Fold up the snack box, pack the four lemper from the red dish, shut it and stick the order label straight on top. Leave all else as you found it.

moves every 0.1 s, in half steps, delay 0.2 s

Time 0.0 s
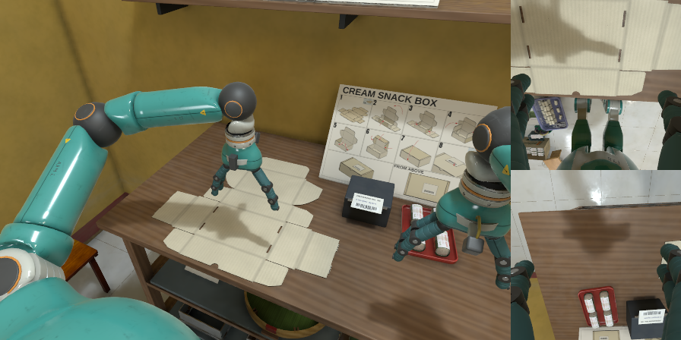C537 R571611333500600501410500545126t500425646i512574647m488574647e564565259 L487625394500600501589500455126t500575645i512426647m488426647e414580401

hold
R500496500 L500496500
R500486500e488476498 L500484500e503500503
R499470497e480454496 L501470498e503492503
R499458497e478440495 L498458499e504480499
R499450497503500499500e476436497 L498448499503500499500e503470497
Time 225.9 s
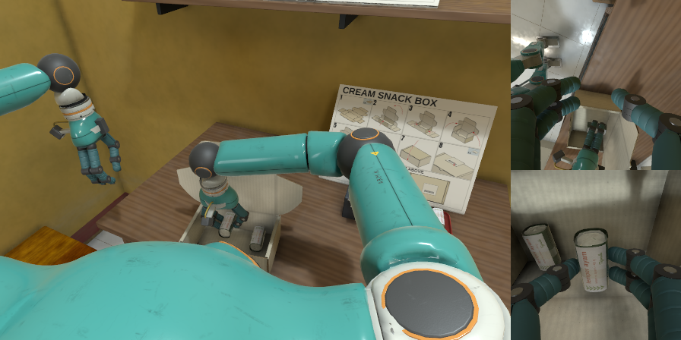C537 R475651399506597523403500526027t500475645i512519647m488520646e540581363 L411611403514599498512500599031t500525645i512476646m488476646e353560349

R501522503
R499510502t500506498
hold
R500500500
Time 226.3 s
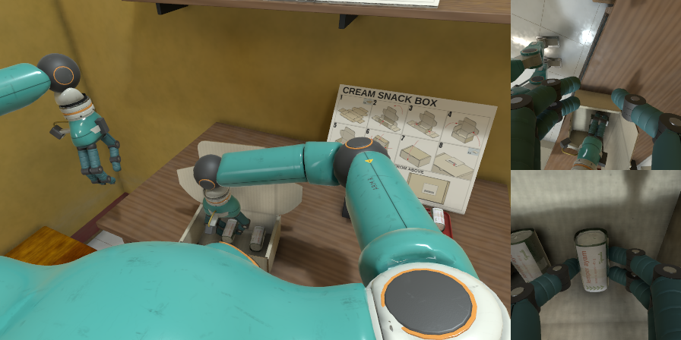C537 R475659401506597524403500526027t500475646i512520647m488520646e539584362 L411611403514599498512500599031t500525645i512476646m488476646e353560349

hold
hold
R500504500
R500508500
R500510500
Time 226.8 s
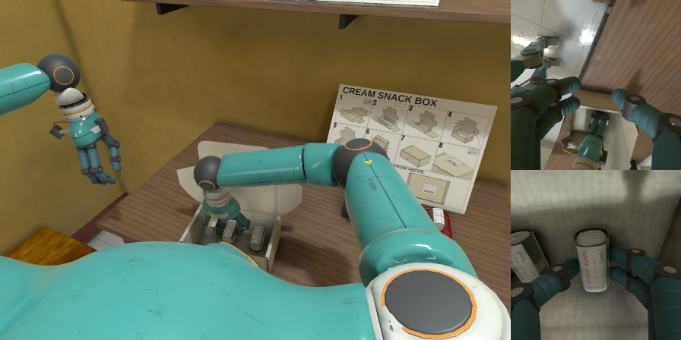C537 R475660401506597524403500526027t500476645i512520647m488520646e539585362 L411611403514599498512500599031t500525645i512476646m488476646e353560349

R500508500
R500508500
R500508500
R500510500
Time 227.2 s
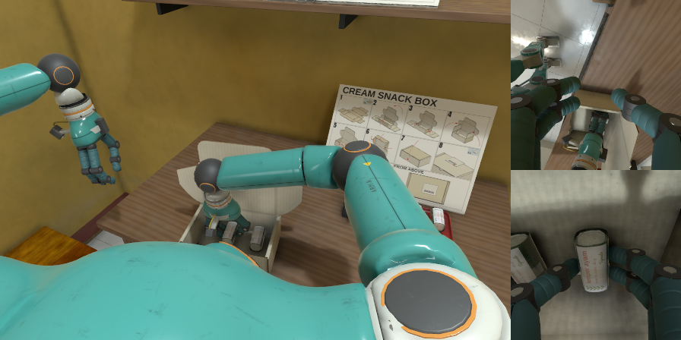C537 R475661401506597524403500526027t500476645i512520647m488520646e539586362 L411611403514599498512500599031t500525645i512476646m488476646e353560349

R500500500
hold
hold
hold
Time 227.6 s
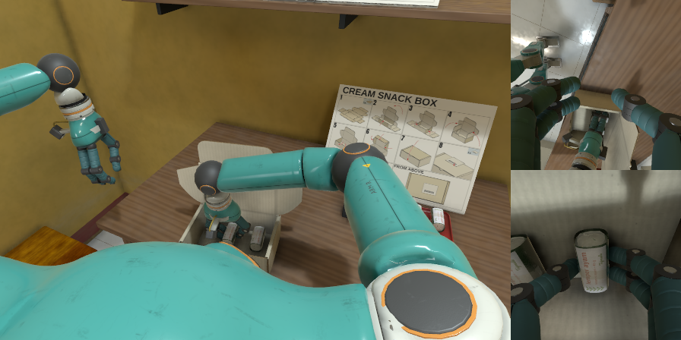C537 R475662401506597524403500526027t500476645i512520647m488520646e539586362 L411611403514599498512500599031t500525645i512476646m488476646e353560349

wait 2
Rt500505499
Rt500502500i500498500m500498500
Rt500499500i500501500m500501500
Rt500498500i500502500m500502500
Rt500497500i500503500m500503500
Rt500496500i500504500m500504500
Rt500495500i500508500m500507500
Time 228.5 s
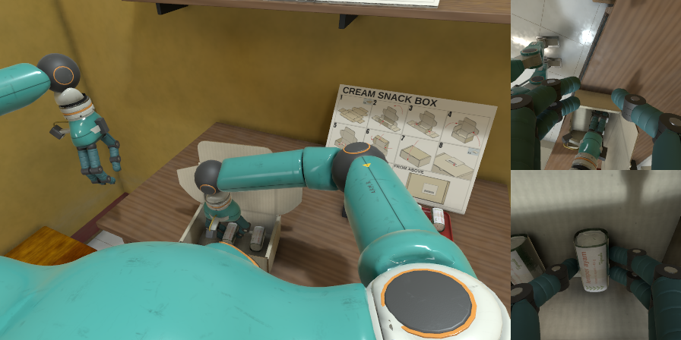C537 R475662401506597524403500526031t500473646i512521647m488522647e539586362 L411611403514599498512500599031t500525645i512476646m488476646e353560349

Rt500498500
hold
hold
hold
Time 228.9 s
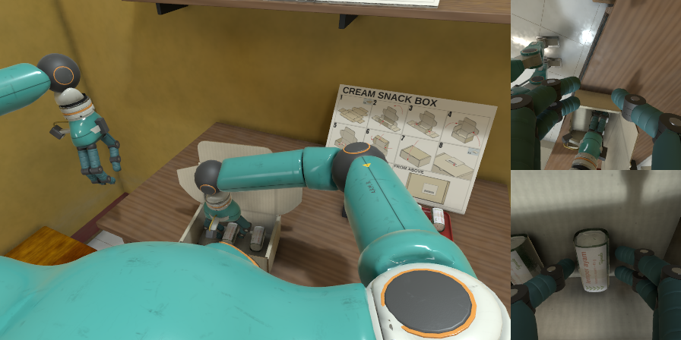C537 R475662401506597524403500526042t500469646i512528647m488528647e539586362 L411611403514599498512500599031t500525645i512476646m488476646e353560349

hold
R500498500
R500488500i500499500
R500474500
R499452496
R499434491
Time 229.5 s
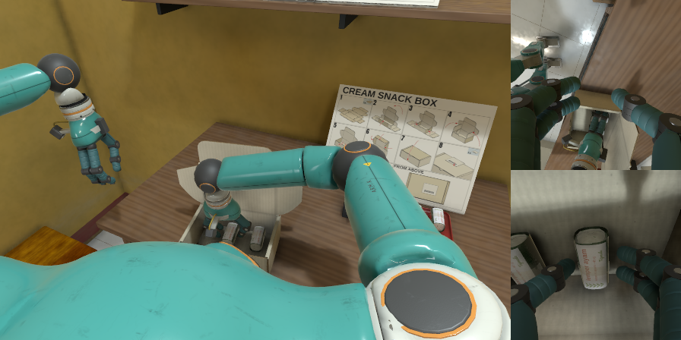C537 R475660401506597524403500526042t500470646i512529647m488529647e539586362 L411611403514599498512500599031t500525645i512476646m488476646e353560349

R496424478
R495424461498502499500
R508436448
R529452446
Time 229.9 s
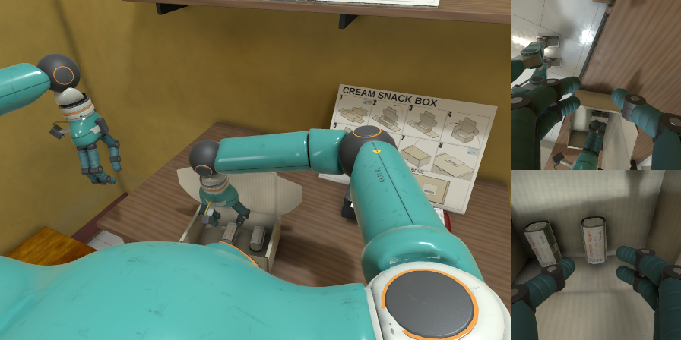C537 R475646398506597524403499526042t500470646i512529647m488529647e541579363 L411611403514599498512500599031t500525645i512476646m488476646e353560349

R557466457e565472487
R584476472e584474478
R600480483498502499500e596478469
R605482485
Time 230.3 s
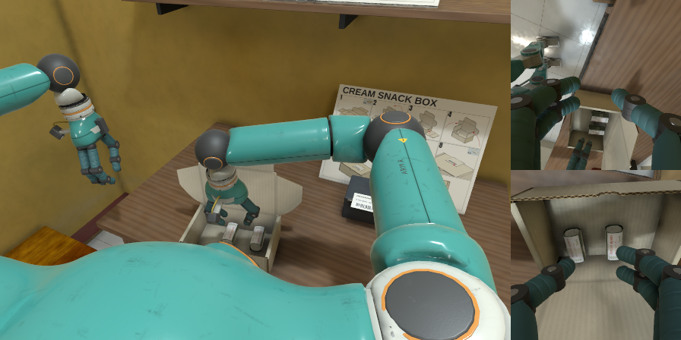C537 R483636388506597524403500526042t500470646i512529647m488529647e550572361 L411611403514599498512500599031t500525645i512476646m488476646e353560349

R605480487
R605480487500502500500
R605480487
R605480487
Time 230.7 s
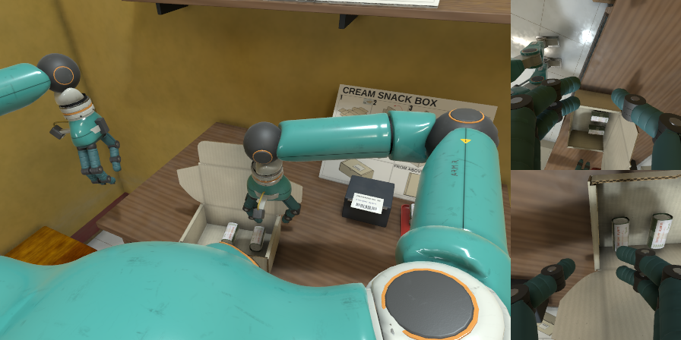C537 R506632385506597523404500527042t500470646i512529647m488529647e571568353 L411611403514599498512500599031t500525645i512476646m488476646e353560349

R605480487498502499500
R605482487e569474421
R602486494e560476422
R601492506500502500500e548484427
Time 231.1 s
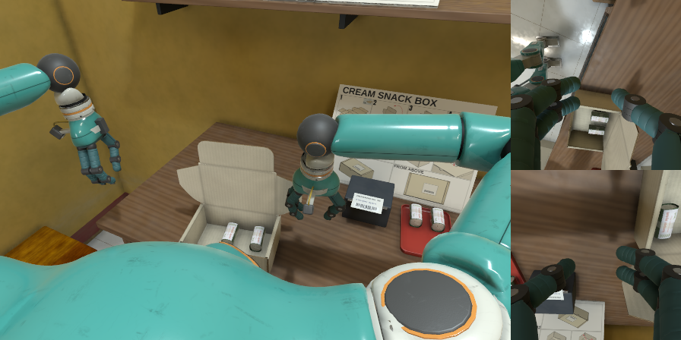C537 R528628382506597523404499528042t500470646i512529647m488529647e590564338 L411611403514599498512500599031t500525645i512476646m488476646e353560349

R600504523e536494440
R598508535500502500500
R596518541
R597516545500502500500
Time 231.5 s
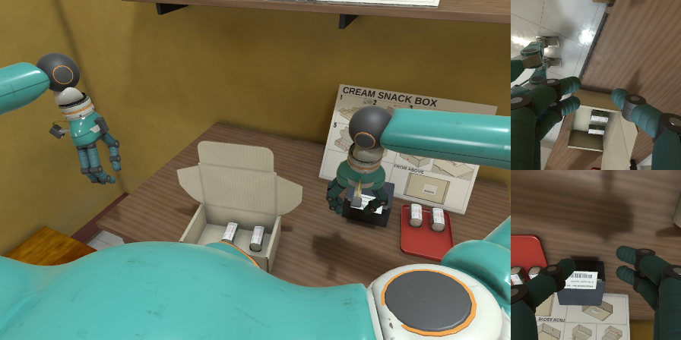C537 R550627385506597523404499529042t500470646i512529647m488529647e601560323 L411610403514599499512500599031t500525645i512476646m488476646e353560348

R597516545501504498500
R597516545
R597516545500502500500
R595516544
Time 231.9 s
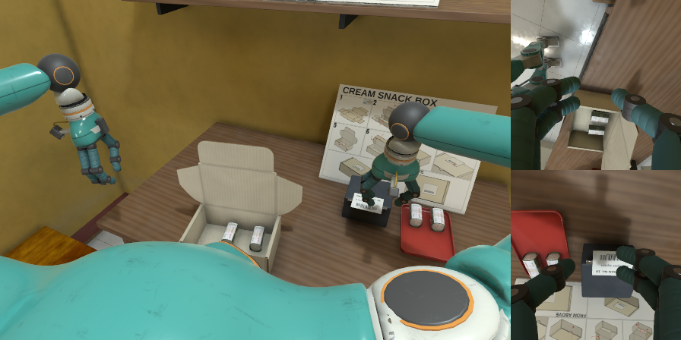C537 R571630394507597523405500531042t500470646i512529647m488529647e604562317 L411611403514599498512500599031t500525645i512476646m488476646e353560349

R593516544501502498500e496510511
R587516542e493510517
R570510532503502499500
R548506521
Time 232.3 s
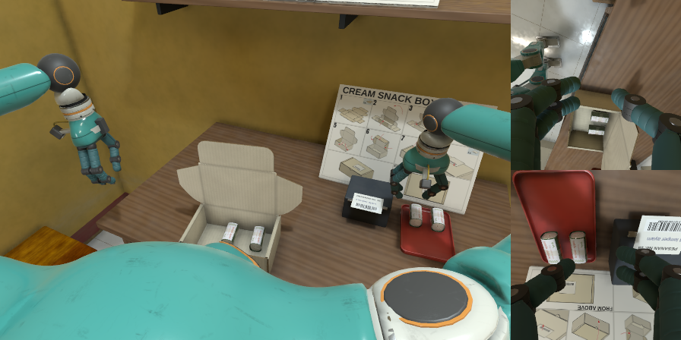C537 R592634404507597522405500532042t500470646i512529647m488529647e604564318 L411611403514599498512500599031t500525645i512476646m488476646e353560349

R524504512
R507502504
R500500500
hold
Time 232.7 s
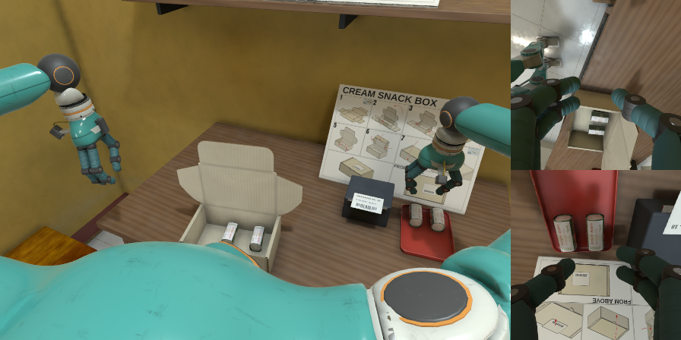C537 R601635408508597523405500533042t500470646i512529647m488529647e603567321 L411611403514599498512500599031t500525645i512476646m488476646e353560349

hold
hold
R499514502500502500500
R501532504500504500500
R502556507498506499500
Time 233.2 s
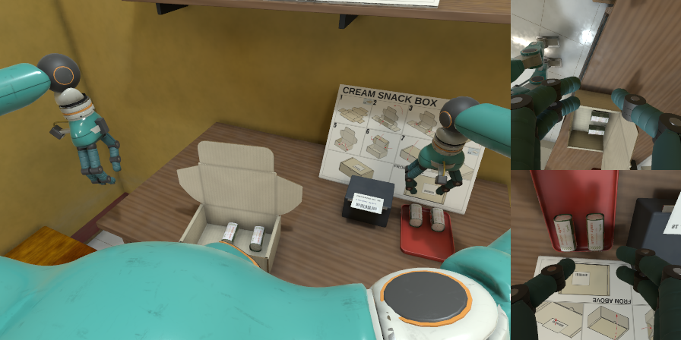C537 R601635408508597523405500533042t500470646i512529647m488529647e603567321 L411611403514599498512500599031t500525645i512476646m488476646e353560349

R505572510500506500500
R505578512500506500500
R505572512
R505558512
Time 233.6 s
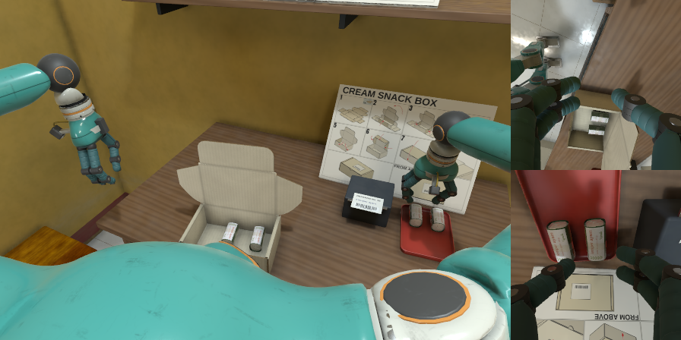C537 R601646409509597522407500536042t500470646i512529647m488529647e601572324 L411611403514599498512500599031t500525645i512476646m488476646e353560349

R503546509e489520515
R502528507
R503516503
R501506503
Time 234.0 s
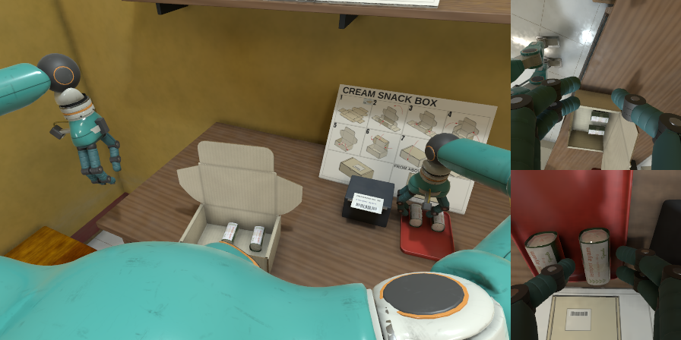C537 R602659411509597522407500538042t500470646i512529647m488529647e598579328 L411611403514599498512500599031t500525645i512476646m488476646e353560349

hold
Ri500501500
Ri500502500
Rt500504500i500496500m500496500
Rt500505500i500495500m500495500
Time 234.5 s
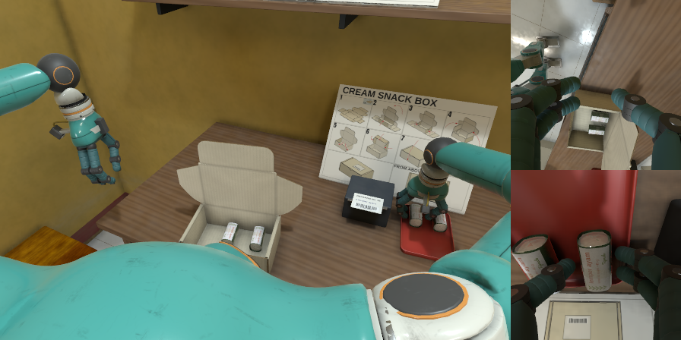C537 R602661412509597522407500538041t500470646i512527647m488529647e598580329 L411611403514599498512500599031t500525645i512476646m488476646e353560349

Rt500505500m500495500
Rt500505500i500495500m500495500
Rt500505500i500495500m500495500
Rt500501500i500499500m500495500
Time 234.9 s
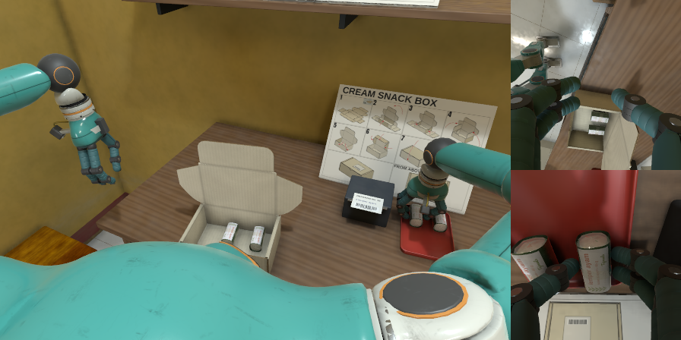C537 R602661412509597522407500538032t500475646i512523647m488524647e598580329 L411611403514599498512500599031t500525645i512476646m488476646e353560349

Rt500502499i500498499m500498499
Rt500506498i500496499m500497499
Rt500510497i500493498m500495498
Rt500510497m500494498
Ri500493498m500493498
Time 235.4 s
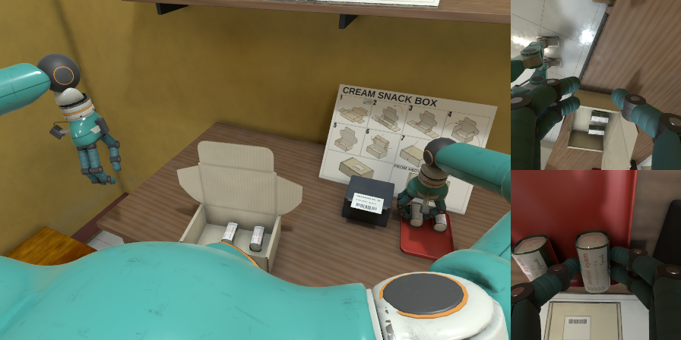C537 R603661412509597522407500538029t500476646i512522647m488522647e598580329 L411611403514599498512500599031t500525645i512476646m488476646e353560349

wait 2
Ri500493498
hold
R498494499
R498486499
R501466498
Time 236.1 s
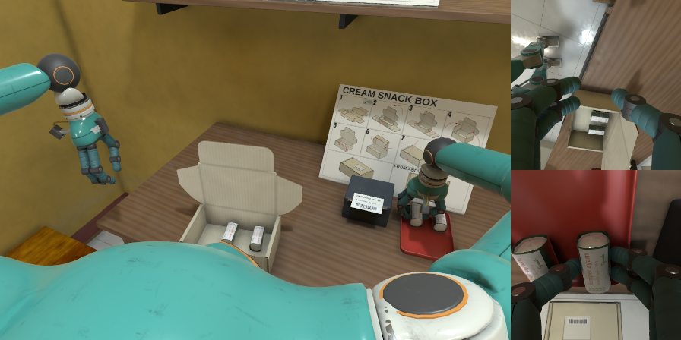C537 R603661412509597522407500538027t500478645i512521647m488522647e598580329 L411611403514599498512500599031t500525645i512476646m488476646e353560349

R499446497
R499424497
R499416496
R499430497
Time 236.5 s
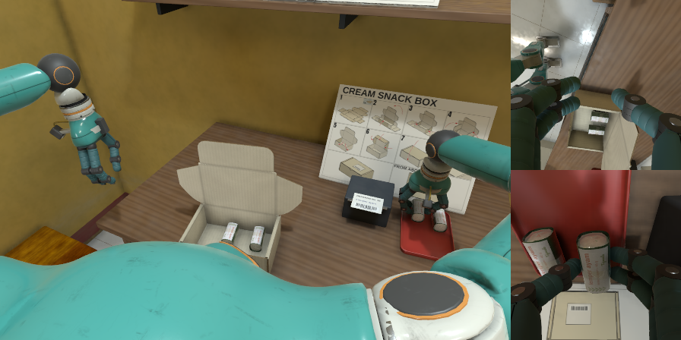C537 R602654412509597522407500538027t500478645i512521647m488522647e599576327 L411611403514599498512500599031t500525645i512476646m488476646e353560349

R498454499
R500478500
R500492500
hold
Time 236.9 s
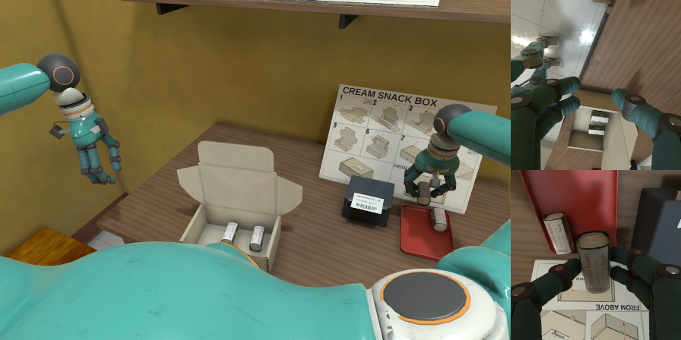C537 R602640411509597522407500538027t500478645i512521647m488522647e601570325 L411611403514599498512500599031t500525645i512476646m488476646e353560349

hold
R488498490
R472496481
R451492464500498500500e512478474
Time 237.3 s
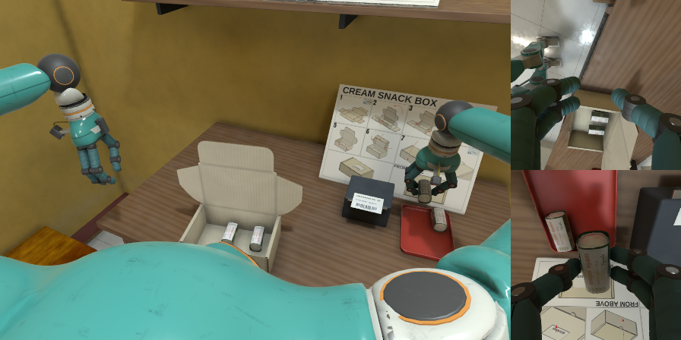C537 R602639411509597522407500538027t500478645i512521647m488522647e601570325 L411611403514599498512500599031t500525645i512476646m488476646e353560349

R431488451500496500500
R421486444500496500500
R416488440499494502500
R414486440499494502500
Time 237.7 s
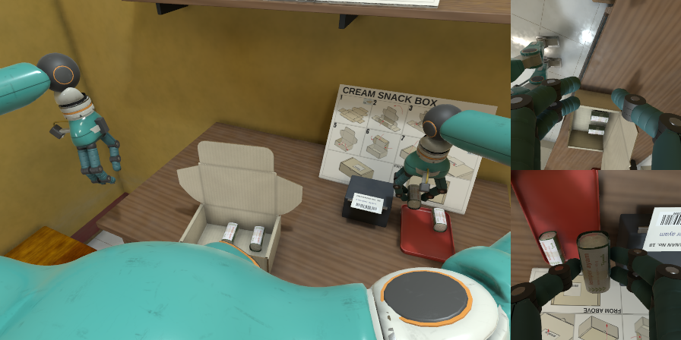C537 R590637403509597523407500536027t500478645i512521647m488522647e603566320 L411610403514599498512500599031t500525645i512476646m488476646e353560348

R414484440
R414484440500496500500
R414486440500494500500
R416486440497494501500
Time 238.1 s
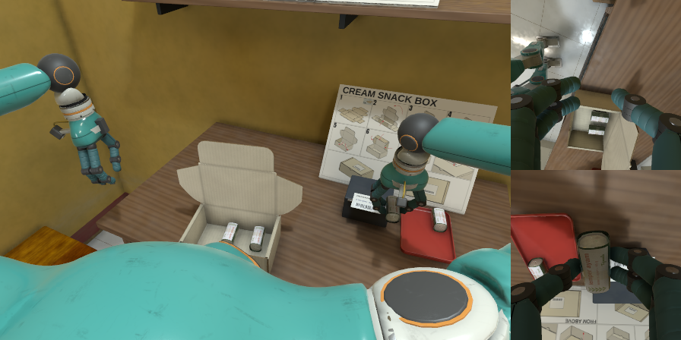C537 R571634390508597523406500533027t500478645i512521647m488522647e605563314 L411611403514599498512500599031t500525645i512476646m488476646e353560349

R416486440497494501500e494488513
R416486440
R415486444500496500500
R414488454500496500500
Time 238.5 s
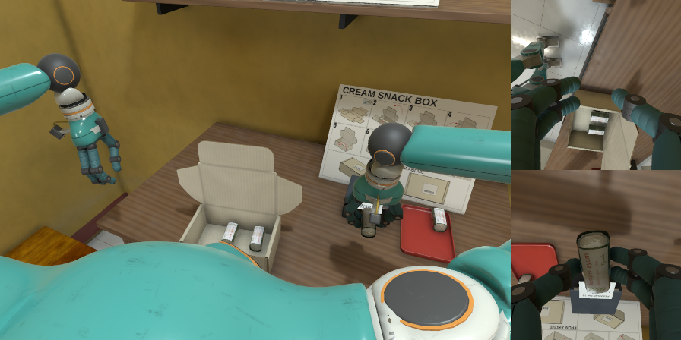C537 R553631377507597524404500529027t500478645i512521647m488522647e605561315 L411611403514599498512500599031t500525645i512476646m488476646e353560349

R411496468500496500500
R408504492
R403510514
R400514525e423520593
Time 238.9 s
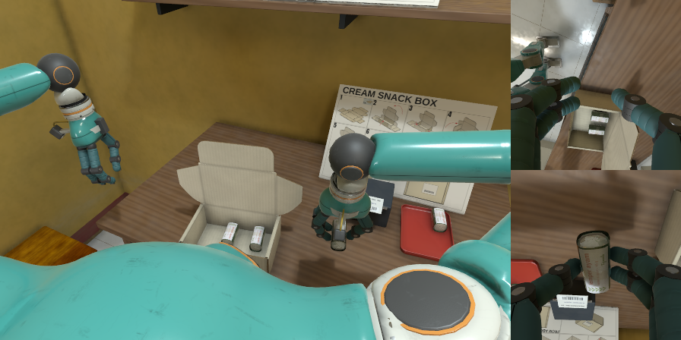C537 R534629368507597524404500526027t500478645i512521647m488522647e600561324 L411611403514599498512500599031t500525645i512476646m488476646e353560349

R401516530e414518586
R401516530500498500500e411520577
R401520530e410524568
R402516532e406520559
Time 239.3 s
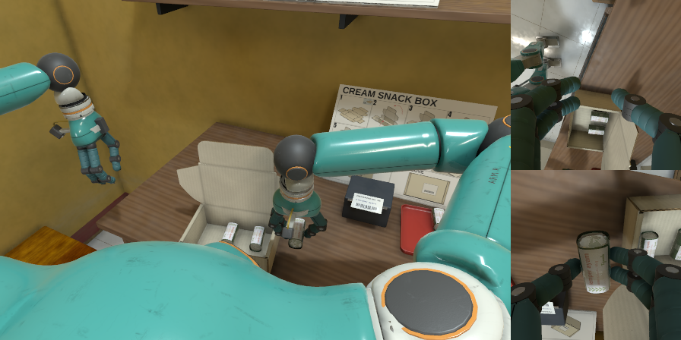C537 R513632373506597524404500526027t500478645i512521647m488522647e584566344 L411611403514599498512500599031t500525645i512476646m488476646e353560349

R403516530e407518551
R405516529e408516540
R412514527
R433510519
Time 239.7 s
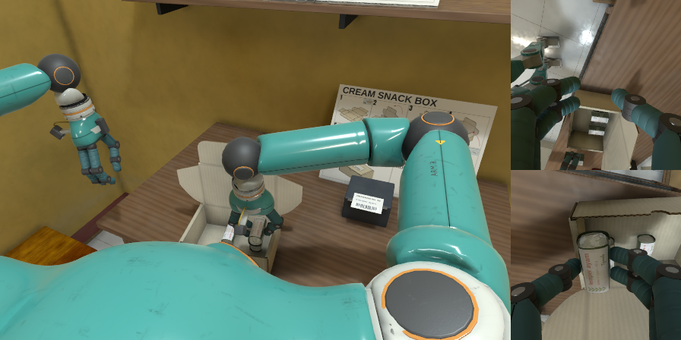C537 R491636379507597523403500526027t500478645i512521647m488522647e564571357 L411611403514599498512500599031t500525645i512476646m488476646e353560349

R457508512
R481502507
R495500503
hold
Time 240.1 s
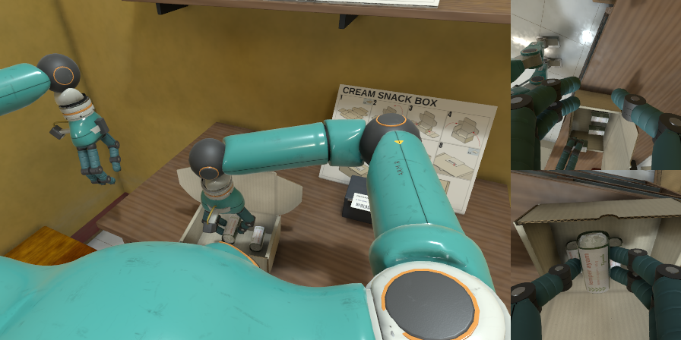C537 R478638383506597523403500526027t500478645i512521647m488522647e549573362 L411611403514599498512500599031t500525645i512476646m488476646e353560349

hold
R502514501
R503532503
R506552506
R507566511
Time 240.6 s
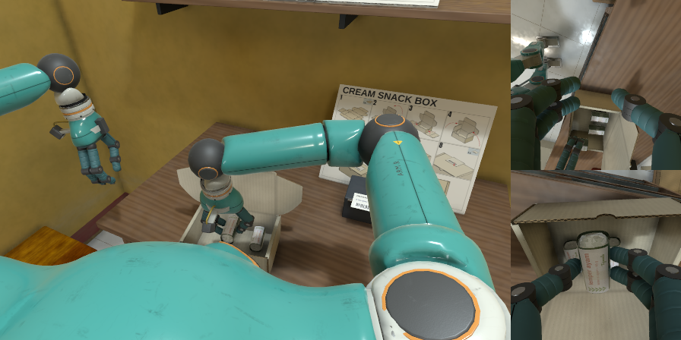C537 R478639383506597523403500526027t500478645i512521647m488522647e548574362 L411611403514599498512500599031t500525645i512476646m488476646e353560349

R505570510
R503562509
R502544507
R501528504
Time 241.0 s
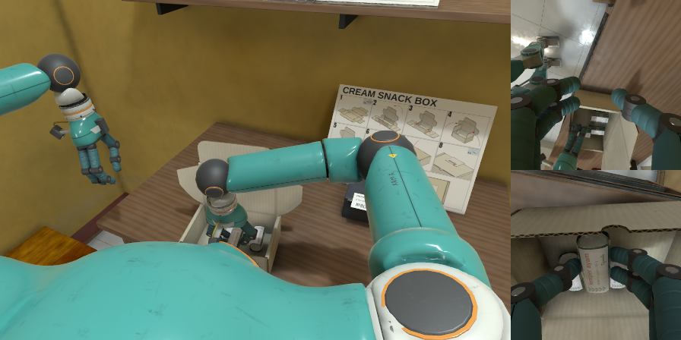C537 R480653385506597523403500526027t500478645i512521647m488522647e548582361 L411611403514599498512500599031t500525645i512476646m488476646e353560349

hold
R500504500
hold
hold
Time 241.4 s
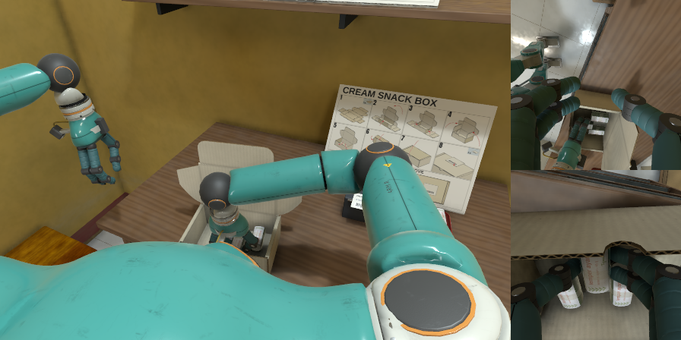C537 R480659386506597523403500526027t500478645i512521647m488522647e548586361 L411611403514599498512500599031t500525645i512476646m488476646e353560349

R500502500
R500504500
R500508500
R500510500
R500510500
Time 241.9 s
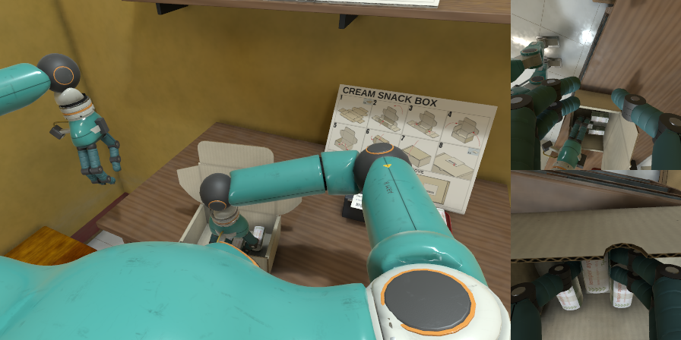C537 R480660386506597523403500526027t500478645i512521647m488522647e548586361 L411611403514599498512500599031t500525645i512476646m488476646e353560349

R500508500
R500508500
R500510500
R500500500
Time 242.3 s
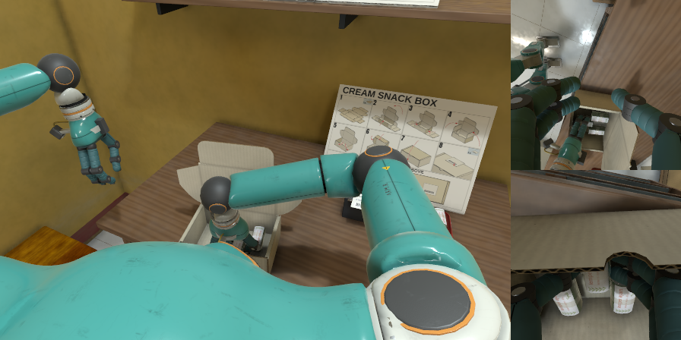C537 R480662386506597524403500526027t500478645i512521647m488522646e548587360 L411611403514599498512500599031t500525645i512476646m488476646e353560349

hold
hold
hold
hold
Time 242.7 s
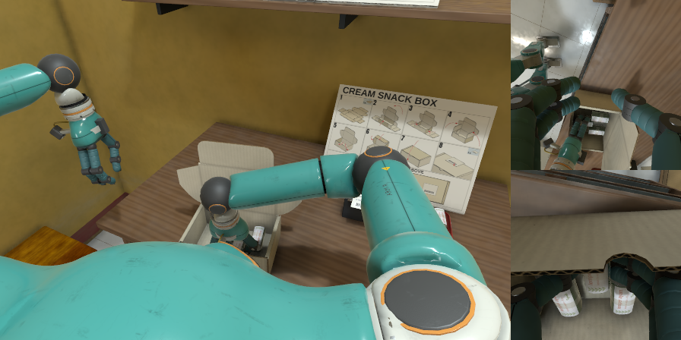C537 R480662386506597523403500526026t500477645i512521646m488521646e548588360 L411611403514599498512500599031t500525645i512476646m488476646e353560349

hold
Rt500506498i500494498m500495498
Rt500502499i500498499m500498499
Rt500499500i500501500m500501500
Rt500498500i500502500m500502500
Rt500497500i500503500m500503500
Rt500496500i500504500m500504500
Rt500495500i500506500m500505500
hold
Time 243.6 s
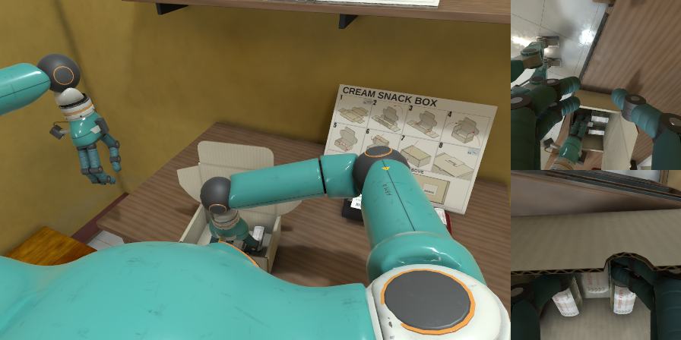C537 R480662386506597523403500526031t500475645i512523646m488524646e548587360 L411611403514599498512500599031t500525645i512476646m488476646e353560349

Rt500498500m500503500
hold
hold
hold
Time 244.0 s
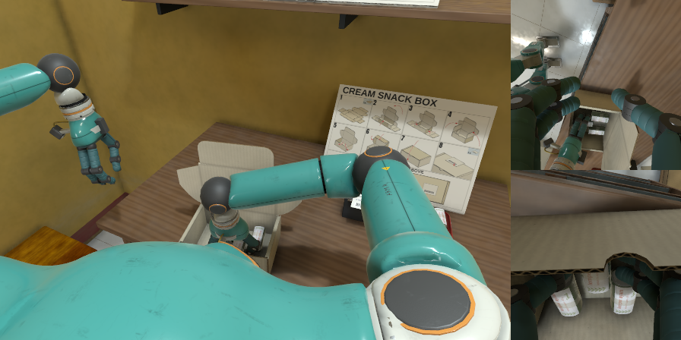C537 R480662386506597524403500526042t500470645i512529646m488529646e548587360 L411611403514599498512500599031t500525645i512476646m488476646e353560349

R500498500
R500488500
R500476500
R501454498
R500434494
R501420490
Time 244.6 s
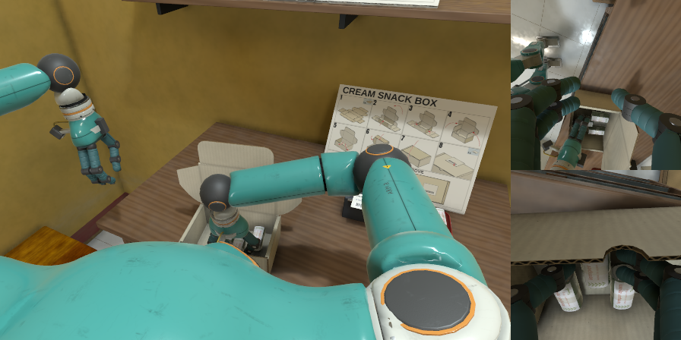C537 R480660386506597524403500526042t500470645i512529646m488529646e548586361 L411611403514599498512500599031t500525645i512476646m488476646e353560349

R507418490
R530434491
R559456493
R583476496
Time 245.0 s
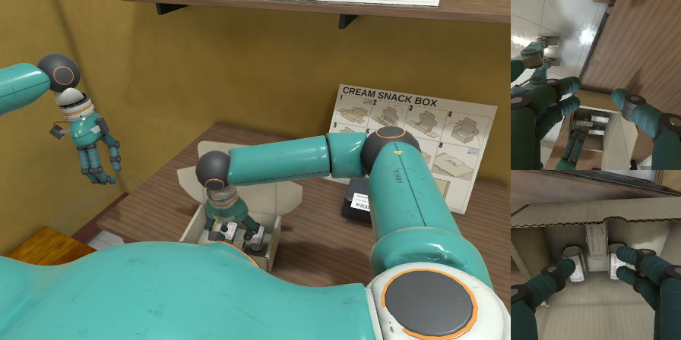C537 R481644385506597524403500526042t500470645i512529646m488529646e550577361 L411611403514599498512500599031t500525645i512476646m488476646e353560349

R597488499e589480463
R604494501e592480453
R605494499
R603494499
